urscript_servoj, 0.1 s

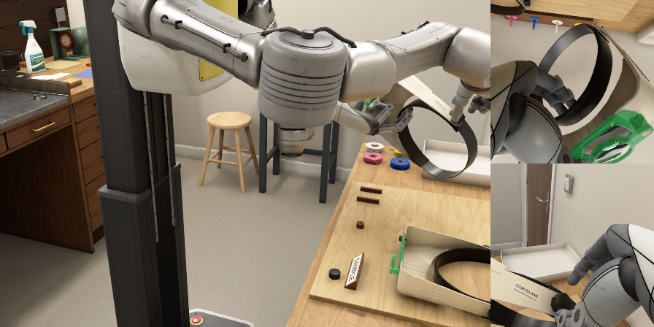R joints 68 47 -64 102 95 -36 18, 647 21 1165, -24 46 -85, 64 74 22, 19, tips 15 27 134, 17 77 136, 7 47 80, -11 43 71. L joints 21 18 -69 114 -66 -97 -61, 503 110 1151, 65 60 46, -73 34 59, 66, tips 12 -9 134, 26 -90 135, 7 -92 135, -11 -47 60. Torso joints 881. Base. Camera 571 -1009 1466, -33 85 -40, 93 36 0
servoj([1.1934, 0.8215, -1.1256, 1.7855, 1.6520, -0.6265, 0.3105]) # right
rq_move(208) # right
set_thumb([0.015, 0.027, 0.134]) # right
set_index([0.017, 0.077, 0.136]) # right
set_middle([0.007, 0.047, 0.080]) # right
set_ring([-0.011, 0.043, 0.071]) # right
servoj([0.3716, 0.3147, -1.2051, 1.9982, -1.1482, -1.6849, -1.0653]) # left
rq_move(92) # left
set_thumb([0.012, -0.009, 0.134]) # left
set_index([0.026, -0.090, 0.135]) # left
set_middle([0.007, -0.092, 0.135]) # left
set_ring([-0.011, -0.047, 0.060]) # left
set_torso([0.881])
set_base([0.000, 0.000, 0.0000])

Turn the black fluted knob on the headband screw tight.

servoj([1.1937, 0.8192, -1.1345, 1.7883, 1.6444, -0.6174, 0.3162]) # right
set_thumb([0.014, 0.026, 0.134]) # right
set_index([0.016, 0.078, 0.136]) # right
set_middle([0.007, 0.048, 0.080]) # right
set_ring([-0.011, 0.044, 0.070]) # right
servoj([0.3724, 0.3148, -1.2047, 1.9982, -1.1488, -1.6847, -1.0651]) # left
rq_move(128) # left
set_thumb([0.020, -0.057, 0.123]) # left
set_index([0.023, -0.064, 0.130]) # left
set_middle([0.006, -0.069, 0.130]) # left
set_base([0.000, 0.000, 0.0001])
